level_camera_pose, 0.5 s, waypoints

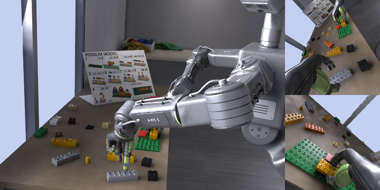R 83 521 1309, -1 100 -1, -100 -1 10, 26, tips 15 26 124, 23 67 125, 6 67 125, -10 42 56, -22 41 51. L -26 490 947, 0 100 1, 24 1 -97, 45, tips 15 -17 124, 23 -77 126, 7 -77 125, -10 -40 66, -21 -39 59. Base. Camera 1293, 2 27 96, 100 -6 0
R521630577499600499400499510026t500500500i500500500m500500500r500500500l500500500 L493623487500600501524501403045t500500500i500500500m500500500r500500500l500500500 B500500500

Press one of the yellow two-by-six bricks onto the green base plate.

R522635577500600500401500510010t504533487i498482494m500484494 L493623487500600501525501403045i500500499m500500499r500500499
